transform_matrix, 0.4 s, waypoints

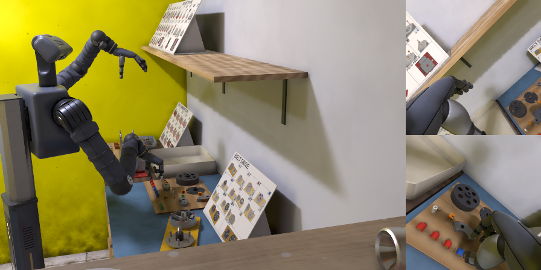R 499 -47 880, 1 0 -100, 95 -32 1, 15, tips 15 26 125, 15 67 126, 6 44 75, -10 41 66, -22 39 59. L 470 72 1373, 25 -6 -97, -85 46 -24, 96, tips 15 12 123, 21 -106 124, 4 -106 125, -13 -107 122, -28 -104 102. Camera -461 -1789 1609, 56 79 -26, 81 -58 -1
right matrix: 0.322 0.947 0.015 0.499 0.947 -0.322 0.003 -0.047 0.007 0.013 -1.000 0.880; gripper: 0.015; thumb: 0.015 0.026 0.125; index: 0.015 0.067 0.126; middle: 0.006 0.044 0.075; ring: -0.010 0.041 0.066; little: -0.022 0.039 0.059
left matrix: -0.459 -0.854 0.247 0.470 -0.886 0.460 -0.055 0.072 -0.067 -0.244 -0.967 1.373; gripper: 0.096; thumb: 0.015 0.012 0.123; index: 0.021 -0.106 0.124; middle: 0.004 -0.106 0.125; ring: -0.013 -0.107 0.122; little: -0.028 -0.104 0.102

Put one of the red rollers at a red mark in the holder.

right matrix: 0.321 0.947 0.001 0.502 0.947 -0.321 -0.005 -0.021 -0.004 0.003 -1.000 0.859; gripper: 0.014; thumb: 0.015 0.027 0.124; index: 0.015 0.067 0.125; ring: -0.010 0.040 0.066; little: -0.021 0.039 0.059
left matrix: -0.459 -0.853 0.247 0.469 -0.886 0.461 -0.056 0.071 -0.066 -0.244 -0.967 1.373
